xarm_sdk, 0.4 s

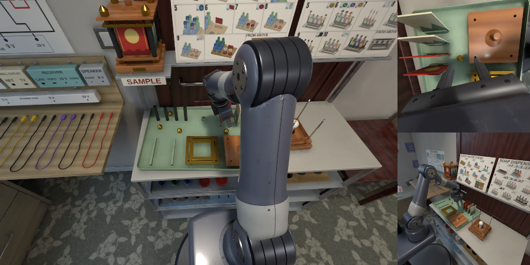R 532 -8 122, 6 -32 -94, -98 -17 0, 50. Base. Camera 17 149 691, 62 -4 -78, -6 -100 0
arm.set_servo_cartesian([531.8, -8.5, 122.1, -179.9, -19.1, -80.0])
arm.set_gripper_position(388)
base.move(0.0, 0.0, 0.0)

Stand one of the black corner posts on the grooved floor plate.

arm.set_servo_cartesian([543.1, 82.0, 113.1, -180.2, -24.4, -63.8])
